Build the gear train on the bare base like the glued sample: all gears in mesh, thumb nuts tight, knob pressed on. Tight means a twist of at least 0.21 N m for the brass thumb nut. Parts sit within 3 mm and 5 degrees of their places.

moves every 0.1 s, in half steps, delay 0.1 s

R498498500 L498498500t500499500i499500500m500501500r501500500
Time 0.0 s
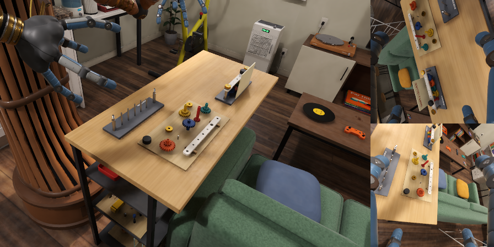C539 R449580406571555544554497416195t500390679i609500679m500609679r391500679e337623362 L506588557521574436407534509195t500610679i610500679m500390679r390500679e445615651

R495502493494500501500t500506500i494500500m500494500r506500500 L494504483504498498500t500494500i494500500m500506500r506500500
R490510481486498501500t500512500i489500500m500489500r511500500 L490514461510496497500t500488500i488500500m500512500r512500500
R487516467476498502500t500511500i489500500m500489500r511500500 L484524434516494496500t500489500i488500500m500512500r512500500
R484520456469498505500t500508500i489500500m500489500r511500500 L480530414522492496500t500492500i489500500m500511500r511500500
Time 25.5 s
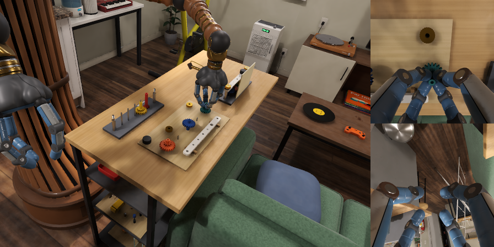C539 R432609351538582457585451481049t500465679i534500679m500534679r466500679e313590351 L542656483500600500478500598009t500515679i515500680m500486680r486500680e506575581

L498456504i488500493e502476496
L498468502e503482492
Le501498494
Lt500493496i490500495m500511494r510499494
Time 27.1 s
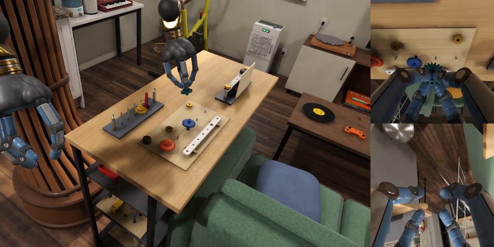C539 R432609351538582457585451481049t500465679i534500679m500534679r466500679e313590351 L512629476531592475485531594008t500514678i515500678m500487679r487501679e502565597

L402494475514502517500e519486425
L402496475518504522500e518492417
L402500475518504524500e514492415
L404506477518502524500
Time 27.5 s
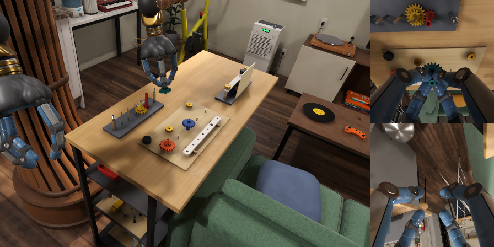C539 R432609351538582457585451481049t500465679i534500679m500534679r466500679e313590351 L491628471522596482484521596008t500514679i514500678m500487679r487501679e506562583

L411512480520502524500
L421520481518502524500
L443528487514502519500
L466530495511502515500
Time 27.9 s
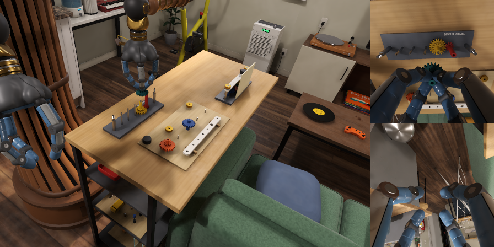C539 R432609351538582457585451481049t500465679i534500679m500534679r466500679e313590351 L471631466505600495483506598008t500514679i514500678m500487679r487501679e508563565

L484518501
hold
hold
hold
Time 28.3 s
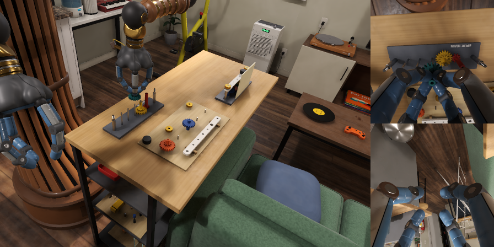C539 R432609351538582457585451481049t500465679i534500679m500534679r466500679e313590351 L466635465499600500484500599008t500514679i514500678m500487679r487501679e508567561

L500502500
L500508500498502498500i489500494r512499493
L500514502
L500516504
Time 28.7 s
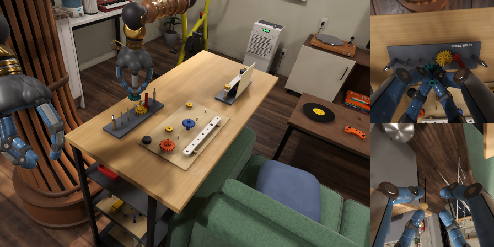C539 R432609351538582457585451481049t500465679i534500679m500534679r466500679e313590351 L466636465499600500485500599008t500514679i515500678m500487679r487501679e508567561

L498514504e500504500
L498512504
L500512502
L500514502
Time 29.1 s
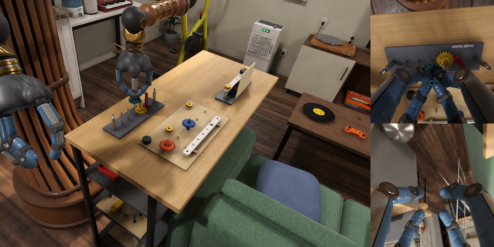C539 R432609351538582457585451481049t500465679i534500679m500534679r466500679e313589351 L466639465499600499485500599008t500514679i515500678m500487679r487500679e508568561

hold
hold
hold
L498538504
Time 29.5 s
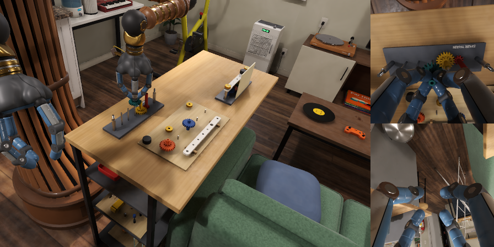C539 R432609351538582457585451481049t500465679i534500679m500534679r466500679e313590351 L466641465499600499485501599008t500514679i515500678m500487679r487500679e508570561

L500574502
L500564502e497534494
L498534502
L498518504
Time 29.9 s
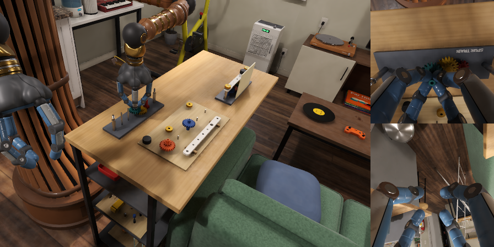C539 R432609351538582457585451481049t500465679i534500679m500534679r466500679e313590351 L466653465499600500485500599008t500514679i515500678m500487679r487500679e507576561

L500512504
hold
hold
hold
